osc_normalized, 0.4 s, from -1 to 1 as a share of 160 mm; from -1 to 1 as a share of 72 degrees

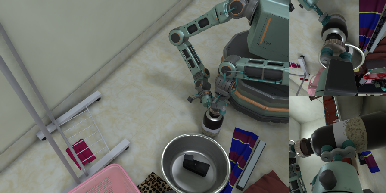R 422 -148 119, 75 66 0, 0 0 -100, 0. L 464 -107 233, 1 1 -100, 21 98 1, 0. Camera 1215 97 1231, -48 -41 -77, -60 80 -5

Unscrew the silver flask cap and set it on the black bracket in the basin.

[0.042, -0.216, 0.108, 0.000, 0.000, -0.049, 1.00, 0.410, 0.092, 0.094, -0.008, -0.099, -0.453, 1.00]
